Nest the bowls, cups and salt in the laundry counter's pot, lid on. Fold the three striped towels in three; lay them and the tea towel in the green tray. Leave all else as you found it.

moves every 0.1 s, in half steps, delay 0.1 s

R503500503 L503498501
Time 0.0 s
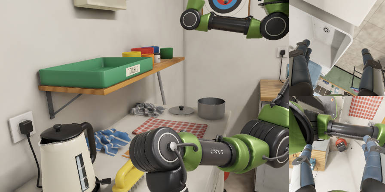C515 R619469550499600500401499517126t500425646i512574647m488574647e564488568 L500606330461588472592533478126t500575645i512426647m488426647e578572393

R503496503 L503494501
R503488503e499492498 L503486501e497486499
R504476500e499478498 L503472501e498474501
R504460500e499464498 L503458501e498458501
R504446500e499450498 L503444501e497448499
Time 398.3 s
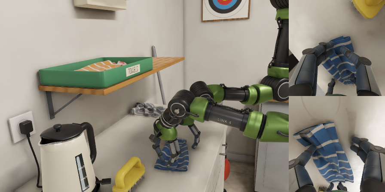C515 R539617484500600500592500462087t500438642i512544647m488542646e639565497 L517613445500600500427500568015t500517646i512485647m488485646e608564395

Rt500513503
Rt500513502
R504502499t500513502
Rt500512501
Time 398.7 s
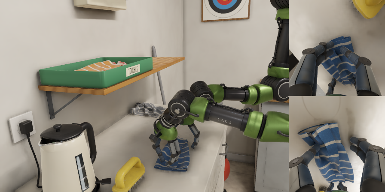C515 R539616484500600500592500462073t500450645i512541647m488541646e640565497 L517613445500600500427500568015t500517646i512485647m488485646e608564395

Rt500510501
Rt500509500
R504500499t500507500
R504494499
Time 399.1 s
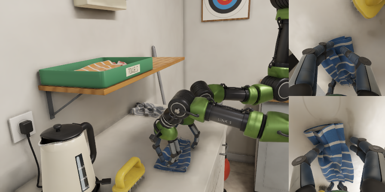C515 R539616484499600500592501462066t500458646i512541647m488541646e640565497 L517613445500600500427500568015t500517646i512485647m488485646e608564395

R504482499
R503472500t500501500
R503466500500500500500t500499500
R503468500t500496500
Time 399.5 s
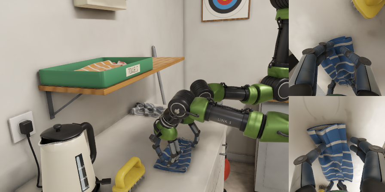C515 R539614484500600500592500462061t500463646i512541647m488541646e640565497 L517613445500600500427500568015t500517646i512485647m488485646e608564395

R502476499t500495500
R502484499
hold
hold
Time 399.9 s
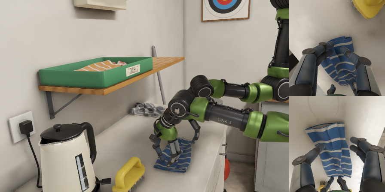C515 R539610484500600500592500462065t500459646i512541647m488541646e639565497 L517613445500600500427500568015t500517646i512485647m488485646e608564395

hold
Rt500501500i500499500m500499500
R500500500t500509500i500491500m500491500
R497500502500498500500t500512500i500488500m500488500 L501500502499498498500
R492500503499496498500t500512500i500488500m500488500
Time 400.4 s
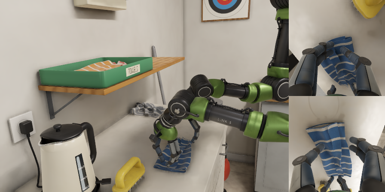C515 R539610484500600500592500462054t500464646i512535647m488535646e639565497 L517613445500600500426500568015t500517646i512485647m488485646e608564395

R491500505t500512500i500488500m500488500 L501500502498496497500
R488500504500496497500t500512500i500487500m500488500 L502500503498496497500
R489500506500494497500t500512500i500487500m500488500 L502498503498496497500
R488500504499494496500t500503499i500497499m500498500 L502498503498496497500
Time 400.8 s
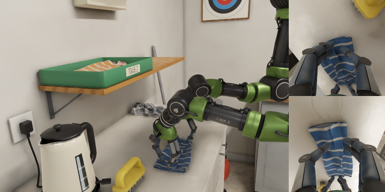C515 R537610485501600500593499464029t500477646i512523647m488523646e638564497 L517613445501600499425502566015t500517646i512485647m488485646e607564396

R488500504498494497500t500512496i500490497m500491498 L502498503499494498500
R488498504498494497500t500501500i500498500m500498500 L502500503499494498500
R488500504t500512496i500490497m500491497 L502500503499496498500
R488500504499494498500t500498502i500500501m500499501 L502500503498496497500
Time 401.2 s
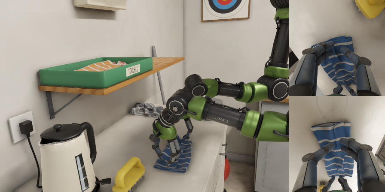C515 R535610486503600499594496467014t500484644i512515646m488517646e635564496 L517613446503600498423503564015t500517646i512485647m488485646e606565396

R487500506500494497500t500505499i500496499m500495499 L502500503498496497500
R487500506500494497500t500512495i500490497m500490497 L502500503498496497500
R488500504t500497501i500502501m500501501 L502498503498496497500
R491500505499496498500
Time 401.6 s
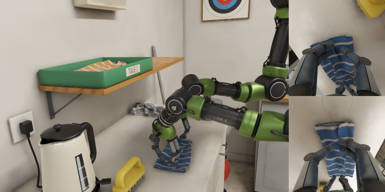C515 R533611487505600499595495470000t500493642i512509644m488510644e632564496 L517613446504600497422505563015t500517646i512485647m488485646e605565396

R494498502499496498500 L501498502499496498500
R497498502t500495502
hold
hold
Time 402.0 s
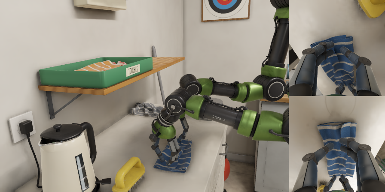C515 R532611487506600498596494472014t500484645i512515646m488515646e630563496 L517613446505600496421507561015t500517646i512485647m488485646e604565397

hold
R503504500 L503502500
R503510500 L503506500
R503516500 L503510500
R503522500 L503514500
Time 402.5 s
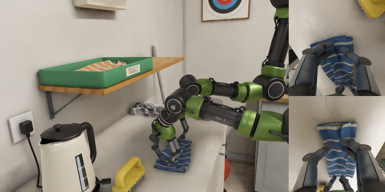C515 R532612487506600498596494472014t500483645i512515646m488515646e630563496 L517614446505600496421507561015t500517646i512485647m488485646e604565397

R502524499 L503516500
R502526499 L503516500
R503524500 L502514499
R503518500 L502510499
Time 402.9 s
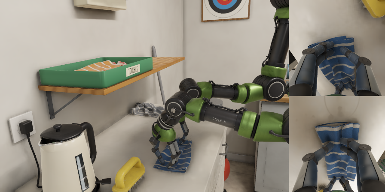C515 R532616487506600498596494472014t500483645i512515646m488515646e631563496 L517616446505600496421506561014t500516645i512485647m488485646e604565397

hold
hold
hold
R507508499500500500500t500494501i500505500m500505500 L505508496500500500500t500506501i500495500m500495500
R512508499t500483501i500515500m500513500 L509506495t500517501i500485500m500485500
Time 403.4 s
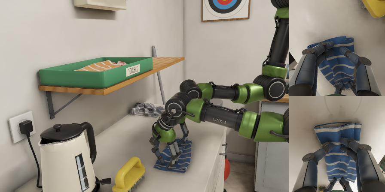C515 R531616487505600498596495472013t500484645i512515646m488515647e631563496 L517616446505600497421506561014t500516645i512484647m488485646e604565397

R513506497501500502500t500472500i500526499m500522500 L512506493501500502500t500528500i500474499m500473499
R513506497t500460499i500536498m500533499 L512506493t500540498i500463498m500463498
R513506497501500502500t500451496i500543496m500540497 L509506493501500502500t500548495i500457495m500463497
R512508499t500448491i500542495m500546493 L508506494t500551491i500463496m500472499
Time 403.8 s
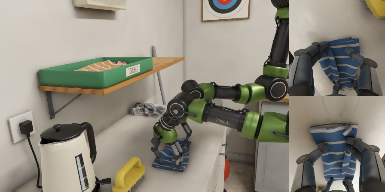C515 R533616487504600499596496472064t500459645i512542646m488539647e633564496 L519616445504600497421504561067t500542644i512457646m488457646e606565395

R510508500t500457488i500520499m500524498 L506506495500500500500t500542489i500482500m500481500
R509504498500500500500t500472490i500503502m500506501 L506502495501500502500t500527491i500497503m500494502
R510498497t500498501i500493504m500494504 L511500494t500502501i500505503
R513496497t500516508m500493503 L512498493t500484508i500505502
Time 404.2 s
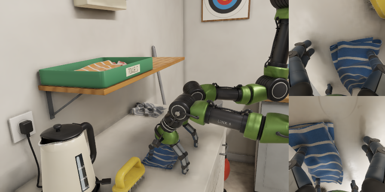C515 R534617487503600499596497472126t500412635i512569645m488569645e635564497 L519618445503600498421504561126t500588635i512432645m488434646e608564395

R515498496501500502500t500523510 L512498493t500478510m500502500
R513500497t500518507 L511498494t500482507
R510502497t500513504 L509500495t500487504
R512502499500500500500t500511503 L509502495500500500500t500490503
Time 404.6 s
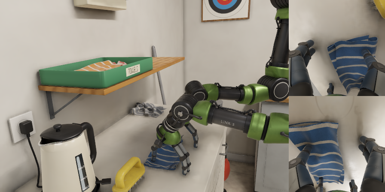C515 R536617486502600500596498472118t500429644i512564647m488564647e637564497 L520617444502600499421503561117t500570644i512436646m488436647e610564394

R512504499500500500500t500510503 L511502494t500492502
R513504497t500509503 L512504493500500500500t500493502
R513504497 L512504493
R513504497499500498500 L512504493
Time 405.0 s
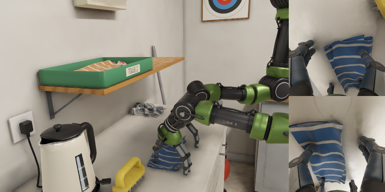C515 R537616486500600500596500472111t500436646i512564647m488564647e638565497 L521617443501600499421501561111t500564645i512436646m488436646e612564393

R514506499 L511504494
R514506499499500498500t500504501 L511504494
R513506497 L511504494500500500500
R513506497t500503501 L511504491t500497501
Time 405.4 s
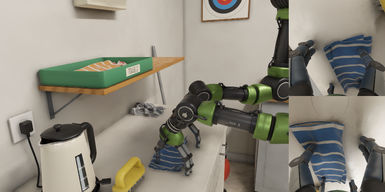C515 R538616485500600500596500472110t500437646i512564647m488564647e640565497 L522617442501600500421501561111t500564646i512436646m488436646e613563392

R513506497 L511504491
R515506496500500497500 L511504491
R515506496t500503500 L511502494
R515504496 L511502494t500498501
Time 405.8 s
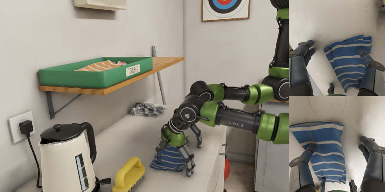C515 R539617485499600500596501472111t500436646i512564647m488564647e641565498 L524617441500600500421500561111t500564646i512436646m488436646e615563391

R514504499t500503500 L511502494
R514504499 L511504491
R512504499 L511504491
R513502497t500502501 L511502491
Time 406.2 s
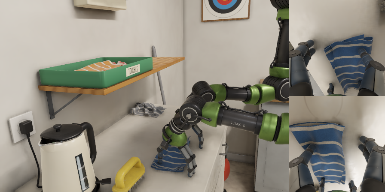C515 R541617484499600500596501472111t500436645i512564647m488564647e643565498 L525617441500600500421500561112t500565646i512436646m488436646e616563391

R513500497 L512500493
R513494497 L512494493
R512484499 L511484494
R512474499 L509474493
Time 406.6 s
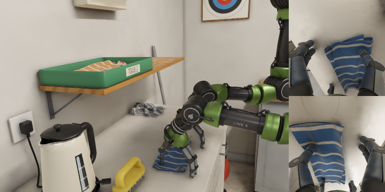C515 R542616484500600500596500472111t500436646i512564647m488564647e643565498 L526617440500600500421500561112t500565646i512436646m488436646e617563390

R509464498 L506464495t500499499
R507460499t500498500 L505460496t500502499
R504468499t500498499 L504468499
hold
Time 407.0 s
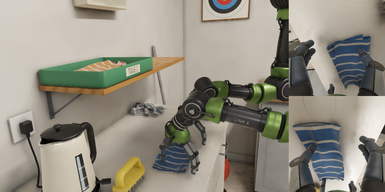C515 R543611484501600500596499472110t500437646i512564647m488564647e644565498 L527612439501600500421501561110t500563646i512436646m488436646e618562390

hold
Rt500499500 Lt500501500
hold
hold
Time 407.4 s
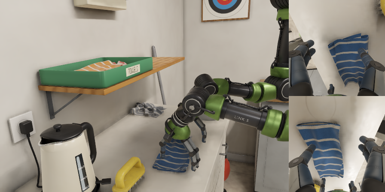C515 R543610484501600500596499472112t500435645i512564647m488564647e644565498 L527610439501600500421501561112t500565646i512436646m488436646e617563390

Rt500509500i500492500m500492500 Lt500492500i500509500m500509500
Rt500512500i500489500m500488500 L503498500t500488500i500513500m500513500
Rt500512500i500489500m500488500 L504498502i500512500m500513500
Rt500512500i500489500m500488500 L505500503t500489500i500512500m500512500
R501500502500500503500t500512500i500489500m500488500 L507500502501502502500t500489500i500513500m500513500
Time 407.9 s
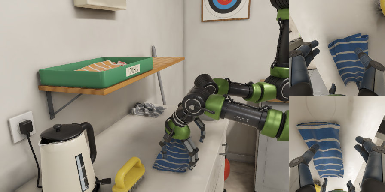C515 R543610484501600500596499472090t500446646i512554647m488553647e644565498 L527610439501600500421501561089t500554646i512447646m488448646e617563390

Rt500512500i500489500m500488500 L507500502t500488500i500513500m500512500
Rt500512500i500488500m500488500 L507500502t500489500i500512500m500512500
R503500500t500512500i500488500m500488500 L507500502t500488500i500512500m500512500
Rt500512500i500488500m500488500 L507500502t500488500i500512500m500512500
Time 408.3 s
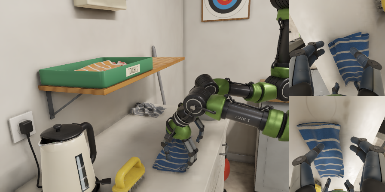C515 R543610484500600500596500472063t500460646i512541647m488539647e644565498 L528610439500600500421500562062t500541646i512462646m488462646e618562390

R503500500t500512500i500488500m500488500 L507500502t500488500i500511500m500510500
Rt500512500i500488500m500488500 L507500502t500495500i500505500m500505500
Rt500505500i500488500m500490500 L507500502498502501500t500495500i500504500m500504500
Rt500506500i500494500m500495500 L507498502t500493498i500505499m500505499
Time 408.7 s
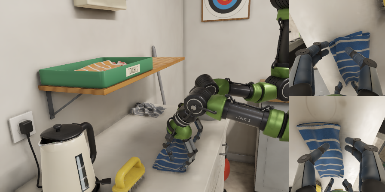C515 R543610484500600500596500472035t500474646i512527647m488526647e644565498 L528610440500600500421500562040t500530646i512472647m488472646e618562389

R503500500t500501500i500499500m500499500 L508498504t500497500i500502500m500501500
R501500502501500502500t500508498i500496499m500495499 Lt500493498i500505499m500505499
Rt500501500i500499500m500499500 L507500502t500502501i500499501m500499501
Rt500507498i500494498m500495498 L507500502
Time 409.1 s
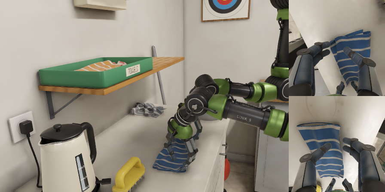C515 R543610484499600500596501472024t500480645i512521646m488520646e644565498 L529610440500600499422500563030t500524645i512476646m488476646e619562389

R503500500t500498501i500499500m500500501 L507500502501500502500
L507500502i500499500
R504500502t500497501m500502501 L507500502501502502500m500499500
L505500503
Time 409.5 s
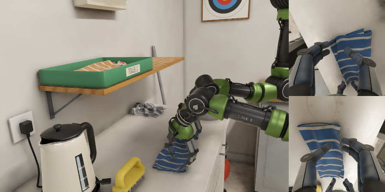C515 R543610484499600500596501472024t500479646i512520646m488520647e645565498 L530611441499600500422500563036t500527646i512474647m488474647e619562388

L505500503
L505500503
L507500502
L507498502
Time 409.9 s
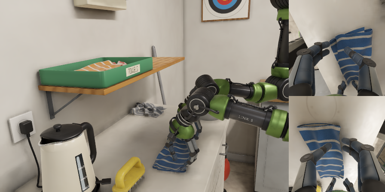C515 R544610484499600500596501472025t500479646i512520646m488521647e645565498 L530611441499600500422499563036t500527646i512474647m488474647e619562388

R503500500501500502500 L507498502
L507498502
L507500502501502502500
L507500502
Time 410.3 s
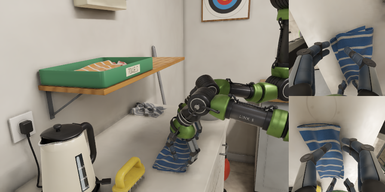C515 R544610485499600501596501472025t500479646i512520646m488521647e645565498 L531611442499600500423499563036t500527646i512474647m488474647e620562387

L507500502
R501500502 L507500502
hold
R501504502 L504504502
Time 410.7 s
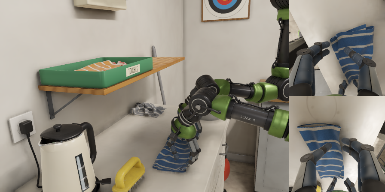C515 R544611485499600501596502472025t500479646i512520646m488521647e645565498 L532611442499600501423499564036t500527646i512474647m488474647e620561387

R503508500 L503510500
R503516500 L503516500
R503522500 L503522500
R503526500 L503524500
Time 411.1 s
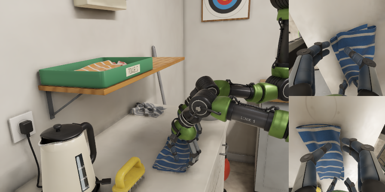C515 R544612485499600501596502472025t500479646i512520646m488521647e645565498 L532613442499600501423499564036t500527646i512474647m488474647e620561387

R503526500 L502526499
R503524500 L502524499
R502518499 L502518499
hold
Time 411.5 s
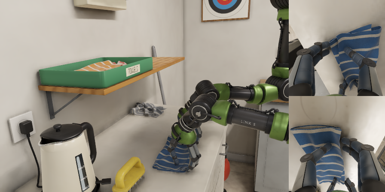C515 R544616485499600501596502472025t500479645i512520646m488521647e646565498 L532617442499600501423499564036t500527646i512474647m488474647e621561386

hold
hold
Rm500499500 Lt500499500i500501500m500502500
R503506500500500500500t500504500i500495500m500495500 Lt500495500i500505500m500506500
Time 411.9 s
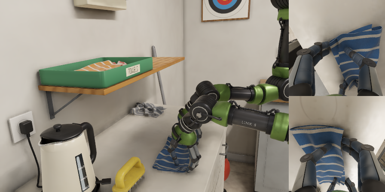C515 R543616485498600501596502472024t500479645i512520646m488521647e646565498 L532617442498600501423498564036t500527645i512474647m488474647e621561386

hold
Rm500495500 Lt500495500i500505500m500506500
R504506499t500504501i500495500m500495500 Lt500495500i500505500m500506500
R504506499500500500500i500495500m500495500 Lt500495500i500505500m500506500
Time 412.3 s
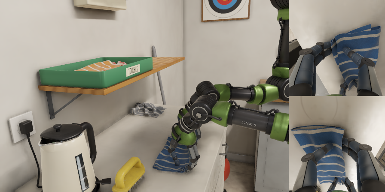C515 R543616485497600501596503472017t500482645i512516646m488516647e646565499 L532617442498600501423498564027t500523645i512479647m488480647e621561386

Rt500504500m500495500 Lt500495500i500505500m500506500
Rt500499500i500495500m500494500 Lt500495500i500505500m500506500
Ri500495500m500494500 L504504499500500500500t500495500i500505500m500506500
Ri500495500m500494500 Lt500495500i500506500m500506500
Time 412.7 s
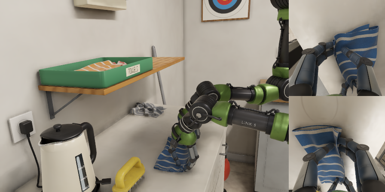C515 R543616485496600501596504472009t500484645i512511647m488511647e646565499 L532617442498600501423498564016t500519645i512484647m488487647e621561386

Ri500495500m500494500 Lt500495500i500506500m500506500
Ri500495500m500494500 Lt500495500i500506500m500506500
Ri500495500m500494500 Lt500499500i500506499m500506499
Ri500494499m500494499 L502506499i500507499m500507499
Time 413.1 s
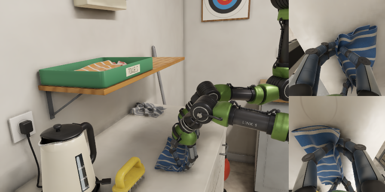C515 R543616485496600501596504472005t500483645i512505647m488505647e646565499 L532617442497600501423497564007t500516646i512490647m488492648e621561386

R503506500t500504499i500496498m500495498 Lt500501499i500507499m500507499
Rt500516494i500488494m500487493 Lm500507499
Rt500526487i500481489m500480488 Li500506500
Rt500527485i500479488m500477486 Lt500496498i500504498m500505497
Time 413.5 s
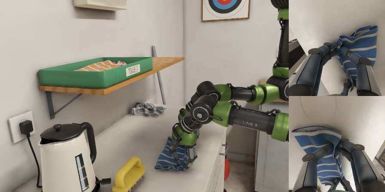C515 R544617485497600501596504472000t500486644i512502646m488502646e646565499 L532617442497600501423497564005t500518645i512495647m488496648e621561386

Rt500524487 Lt500484494i500512494m500513493
Rm500479488 Lt500474488i500519489m500520488
Lt500473486i500520488m500521487
hold
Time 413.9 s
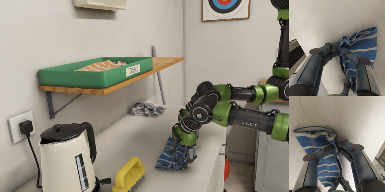C515 R544617485497600501596503472000t500488643i512500645m488501646e646565499 L532617442498600501423497564000t500513644i512498646m488500646e621561386

Lm500520488
L502502499
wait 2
R504496499499502498500 L502496499
R508490497 L503488498
R509480495500504497500 L505476496499502498500
R511470491500504497500 L505466496498502497500
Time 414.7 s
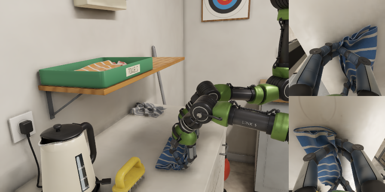C515 R544616484498600501596503471000t500488643i512500645m488500646e646565499 L532616442498600501423498564000t500513643i512498645m488501645e621561386

R511460491500506497500 L503458495
R508456491 L499454496499502498500
R502452493500506500500 L492450496500504500500
R495450494 L482448499
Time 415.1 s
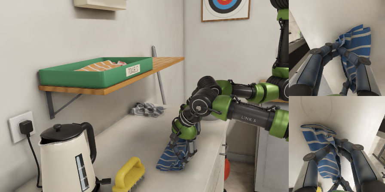C515 R545610483499600501595502469000t500488643i512500645m488500646e646565499 L532610441499600500424499565000t500512643i512499645m488501645e621561387

R488446494501504502500 L473446498501504502500
R485446494501504502500 L469446499501504502500
R483444495502504503500 L466446499501504504500
R483444495501504504500 L467444500501504504500
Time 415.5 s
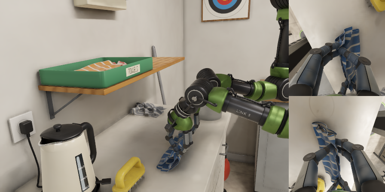C515 R543602482498600501594502467000t500488643i512500645m488500646e643565498 L528602441498600501425498567000t500512643i512499645m488501645e618562389

R483440495501504504500 L469440499501504504500
R485436494501504504500 L473434498
R488432494502504503500 L475432497501502504500
R486428496502504503500 L476428499501502504500
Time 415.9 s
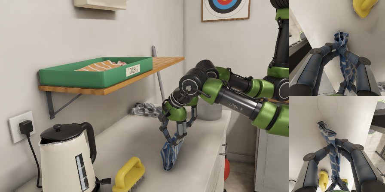C515 R540592481495600502593505464000t500488643i512500645m488500646e638565496 L522592441496600502427496568000t500512643i512499645m488501645e612564393

R488426494502504503500 L478428497
R488428494 L479428499502502503500
R491438495500504503500 L483438498
R492452496 L487452500501502502500
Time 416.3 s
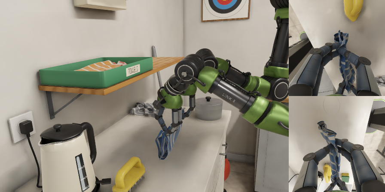C515 R538581481494600503593507463000t500488643i512500645m488500646e632564494 L519581441494600503428494569000t500512643i512499645m488501645e606565396

R496470498 L493470498
L497484500
hold
hold
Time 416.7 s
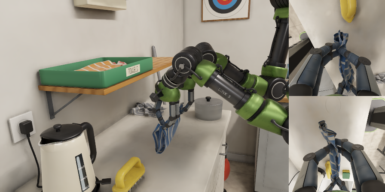C515 R537577480493600503592507462000t500488643i512500645m488500646e630563494 L517577441494600503428493569000t500512643i512499645m488501645e603565398

hold
hold
hold
hold
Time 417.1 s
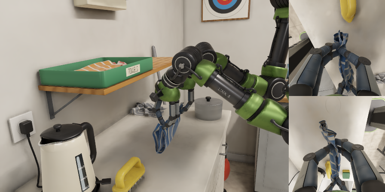C515 R537577480493600503592507462000t500488643i512500645m488500646e630563494 L517577441494600503428493569000t500512643i512499645m488501645e603565398

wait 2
R497482502501500502500 L497482500500500503500
R490464503502500503500 L490464500501500504500
R480438503503500508500 L480438503502500506500
R472420504505500509500 L472418504503500508500
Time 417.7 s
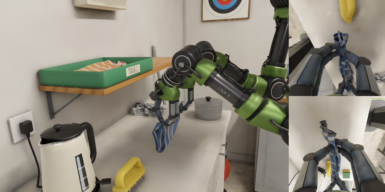C515 R536575481493600503592508462000t500488643i512500645m488500646e629563493 L517575441493600503428493569000t500512643i512499645m488501645e602565398

R468408505505500509500 L468406505505500509500
R468402505505500509500 L467402506505500509500
R468400508505500509500 L467400506505500509500
R468398508505500509500 L468398508505500509500
